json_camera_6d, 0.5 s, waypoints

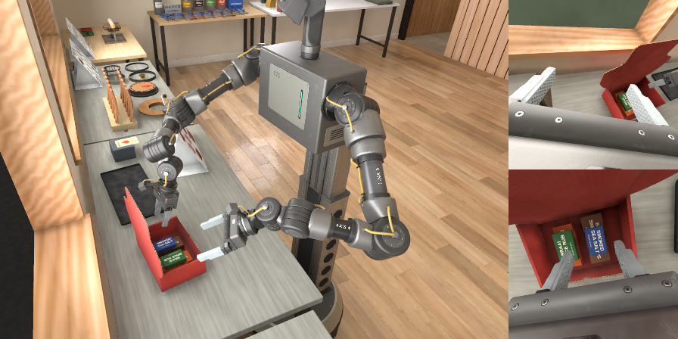R -342 176 1384, -26 87 43, -54 -50 68, 63. L -140 198 1050, -90 38 23, -4 -57 82, 110. Base. Camera 1125, 3 -82 -57
{"right": {"position": [-0.342, 0.176, 1.384], "rotation": [-0.803, 0.054, -0.594, -0.538, -0.495, 0.682], "gripper": 0.063}, "left": {"position": [-0.140, 0.198, 1.050], "rotation": [-0.441, -0.725, -0.528, -0.038, -0.573, 0.818], "gripper": 0.110}, "base": [0.000, 0.000, 0.000]}

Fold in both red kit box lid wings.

{"right": {"position": [-0.374, 0.147, 1.396], "rotation": [-0.707, -0.055, -0.705, -0.611, -0.454, 0.648], "gripper": 0.102}, "left": {"position": [-0.184, 0.215, 1.102], "rotation": [-0.529, -0.648, -0.548, -0.126, -0.578, 0.806], "gripper": 0.110}, "base": [0.000, 0.000, 0.000]}
